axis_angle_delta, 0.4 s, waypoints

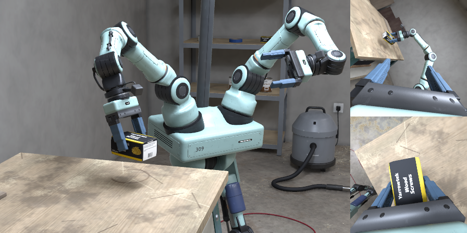R 387 -529 116, 35 14 -93, 44 -90 3, 75. L 379 -51 276, -25 -97 -7, -65 12 75, 94. Camera 1629 -1081 535, -85 47 -25, 49 87 -1

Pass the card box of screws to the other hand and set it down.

right position: 1.1 7.8 2.6; rotation: -0.05 0.01 1.00 30.1; gripper: 6.5
left position: 4.2 -11.8 -7.2; rotation: 0.17 0.96 -0.22 23.4; gripper: 7.3
